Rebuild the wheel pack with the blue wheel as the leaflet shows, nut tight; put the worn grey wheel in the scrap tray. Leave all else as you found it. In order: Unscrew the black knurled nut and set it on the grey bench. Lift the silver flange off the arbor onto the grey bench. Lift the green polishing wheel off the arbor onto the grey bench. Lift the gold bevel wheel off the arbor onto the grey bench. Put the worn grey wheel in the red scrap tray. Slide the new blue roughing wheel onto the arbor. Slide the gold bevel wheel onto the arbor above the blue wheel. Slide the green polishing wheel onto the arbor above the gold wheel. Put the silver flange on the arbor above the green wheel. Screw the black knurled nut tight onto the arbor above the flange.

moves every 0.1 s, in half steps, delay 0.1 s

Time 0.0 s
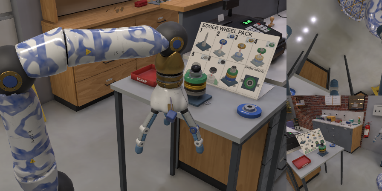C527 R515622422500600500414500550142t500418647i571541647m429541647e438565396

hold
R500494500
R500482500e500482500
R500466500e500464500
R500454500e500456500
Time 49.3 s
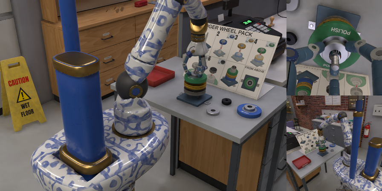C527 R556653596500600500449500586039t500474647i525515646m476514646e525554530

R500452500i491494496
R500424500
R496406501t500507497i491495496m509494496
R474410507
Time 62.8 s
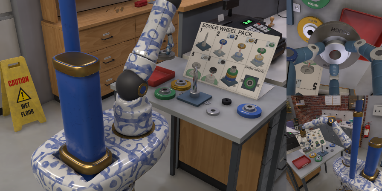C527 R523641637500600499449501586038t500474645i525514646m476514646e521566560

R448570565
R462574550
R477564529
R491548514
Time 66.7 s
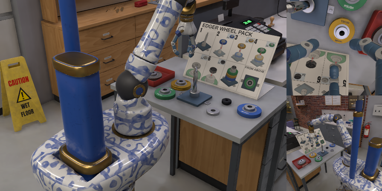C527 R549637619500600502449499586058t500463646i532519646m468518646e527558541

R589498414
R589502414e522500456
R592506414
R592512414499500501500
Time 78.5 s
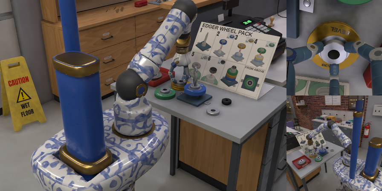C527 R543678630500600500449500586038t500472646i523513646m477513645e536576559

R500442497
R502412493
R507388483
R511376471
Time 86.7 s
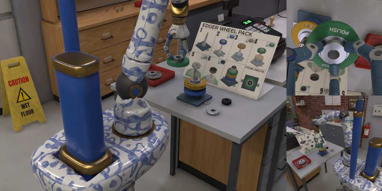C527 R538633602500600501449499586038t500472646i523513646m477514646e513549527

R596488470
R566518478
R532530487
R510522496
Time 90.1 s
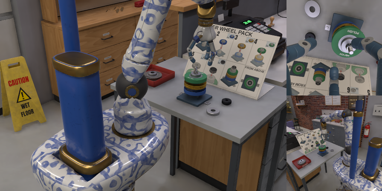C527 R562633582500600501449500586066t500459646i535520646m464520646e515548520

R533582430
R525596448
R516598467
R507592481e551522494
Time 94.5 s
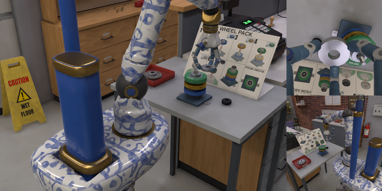C527 R564636580501600500448500586048t500467646i528517646m473516646e515548519

R468512575500502500500
R479526548
R489528526
R494518508
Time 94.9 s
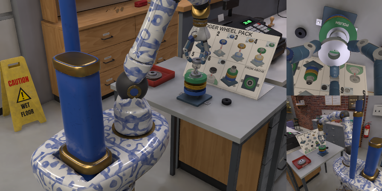C527 R557636594500600499449501586048t500467646i528517646m473516646e521551526

R499506501i482490493m517491494
hold
hold
R500514500
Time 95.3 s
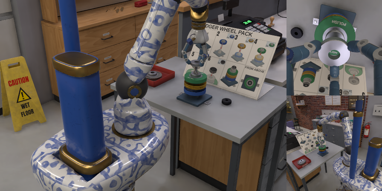C527 R556639596500600500449500586048t500468646i527517646m473517646e522552526

R499530501
R499540501
R499538499
R499530499
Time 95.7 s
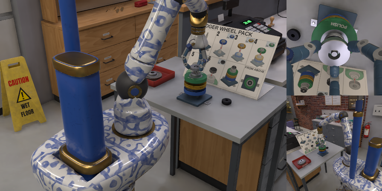C527 R556646597500600500449500586048t500468646i527517646m473517646e524553527

R500518500
R500508500
hold
hold
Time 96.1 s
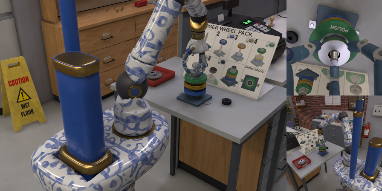C527 R556650597500600500449500586048t500468646i527517646m473517646e526554528

Rt500510497i487492495m513494495
R500496500t500503499i495497499m505498499
R500486500t500499500i501500500m499500500
R500476500t500499500i501501500m499500500
R499456499t500499500m499500500
R503440497
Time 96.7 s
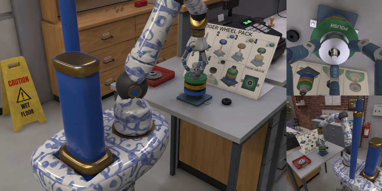C527 R556646597500600500449500586052t500466646i529518646m471517646e525553528

R527440489t500499500i501500500m499501500
R556452479t500499500i502500500m498501500
R591482466
R611516459
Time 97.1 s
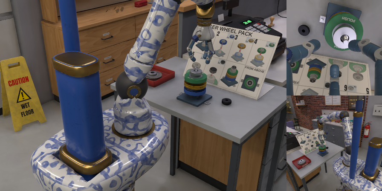C527 R564635594500600500449500586054t500465646i530518646m470518646e523552525

R608552459t500499500
R594580464500498500500e571544492
R568598474e565544495
R545606484
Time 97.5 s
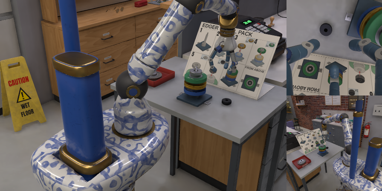C527 R583644587499600500449500586055t500464646i531518646m469518646e536559524

R522592491
R507568496
R501536499
hold
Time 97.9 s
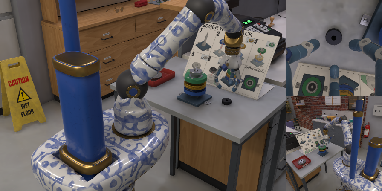C527 R590664584499600500448500586055t500464646i531518646m469518646e545567525

hold
hold
R500518500i499499500m501499500
R500540500t500506499i493495498m507495498
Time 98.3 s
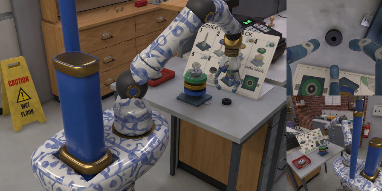C527 R590665584500600500448500586055t500464646i531518646m469518646e546567526

R500560503t500501500i499499500m501499500
R499568501t500507499i492495498m508495498
R500558500t500498501i503502501m497502501
R500538500t500500501i500500501m500500501
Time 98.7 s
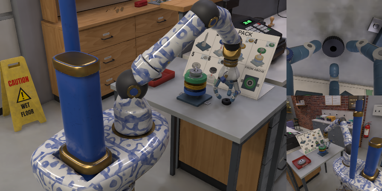C527 R590678585499600500448500586044t500469646i525515645m474515645e550571528

R500516500t500503501i499499502m502499502
Rm503498501
Rt500505500i496498500m504498500
Rt500501499i499499499m502499499
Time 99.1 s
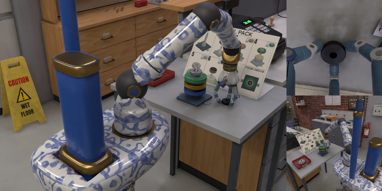C527 R590682585500600500448500586042t500471647i525514647m475514647e551574529

Rt500506498i492496497m508495497
Rt500513495i485491493m516491493
Rt500519492i477487488m522487488
Rt500521491i475485486m525486486
Rt500519492i477486487m523487487
Rt500518492i478487488m522487488
Rm521488488
Rt500517493i479488489m520488489
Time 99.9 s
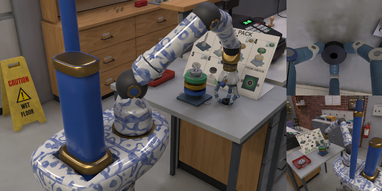C527 R590682585500600500448500586034t500474646i522513645m479512645e551573529

Rt500516493
R499488499i480488489
R499472499500498500500
R497452500500480500500
R499432501500456500500
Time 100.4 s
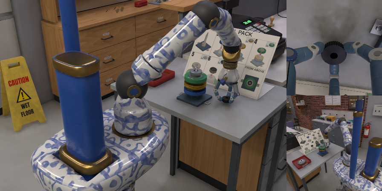C527 R590678584500600500446500584034t500474646i522513645m479512645e550572528

R494410503500428500500
R486396505500408500500e481476464
R475390509499398501500
R465390512499396501500
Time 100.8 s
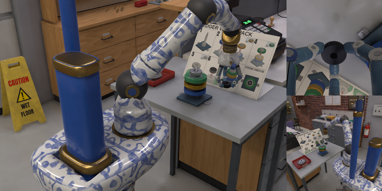C527 R588661585501600501414500551034t500474646i522513645m479512645e546567522

R449398519499396501500
R434410525499394501500
R418432531500394503500
R406456536500400503500e488490492
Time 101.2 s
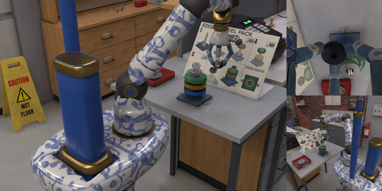C527 R576637590501600500406501466034t500474646i522513645m479512645e540561518

R409488534499418501500
R423516529499440501500
R451530520500468503500
R474530510501490501500
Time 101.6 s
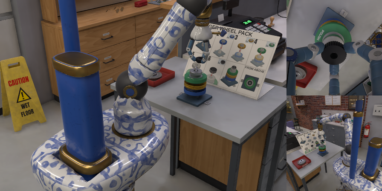C527 R558636596501600500437500422034t500474646i522513645m479512645e538559518

R490518504
R497506500
hold
hold
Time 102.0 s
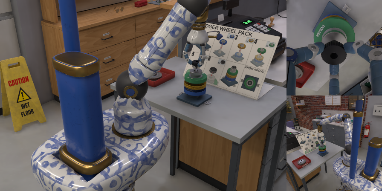C527 R556640597501600500438501421034t500474646i522513645m479512645e538560518

hold
R497502500
R494504500
R497506500
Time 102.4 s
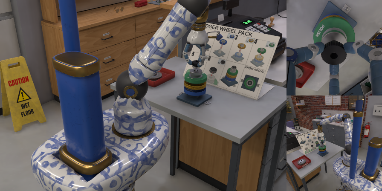C527 R556640596500600500438501421034t500474646i522513645m479512645e538560518

R500508500
R500510500
R500510500
R500510500
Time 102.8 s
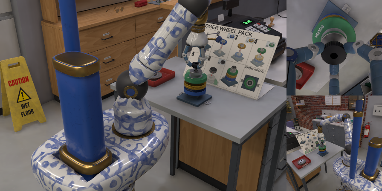C527 R555643596500600500438500421034t500474646i522513645m479512645e539560519

R500512500
R500512500
R500510500
R500498500
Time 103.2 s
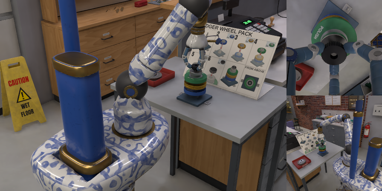C527 R555645596500600501438501421034t500474646i522513645m479512645e540561519

hold
hold
hold
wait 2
R500500500500548500500t500518492i479486488m521487488
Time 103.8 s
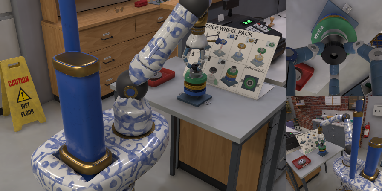C527 R555644596500600500438501421034t500474646i522513645m479512645e539561519

R500500500500598500500
R500498500500616500500
R501500499500618500500
R501500499500620500500i477487488m521487488
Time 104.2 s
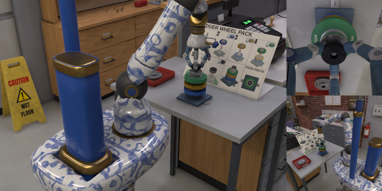C527 R555645597500600500402500478034t500474645i522512645m479512645e534557522

R501498499500618500500
R501498499500618500500
R501500499500618500500
R500500497500618500500
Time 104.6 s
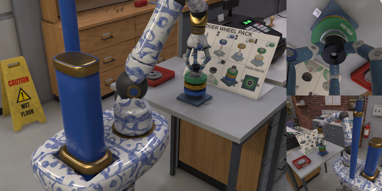C527 R555645597500600500421500562034t500474645i522512645m479512645e526553526

R500498497500618500500e482494510
R500500497500620500500
R500500497500618500500
R499500499500616500500
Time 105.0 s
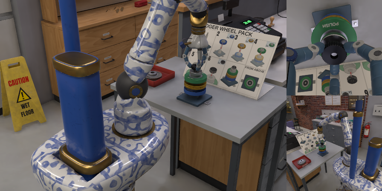C527 R556645597500600500499500600034t500474645i522513645m479513645e522552528

R499500499500618500500
R499500499500620500500
R499500499500618500500
R500500500500618500500
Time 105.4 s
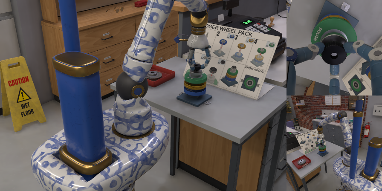C527 R556645597500600500569500572034t500474645i522512645m479513645e518551531

R500500500500618500500t500518492i477487487m521485487
R500500500500618500500
R500500500500618500500
R500500500500620500500e494500505
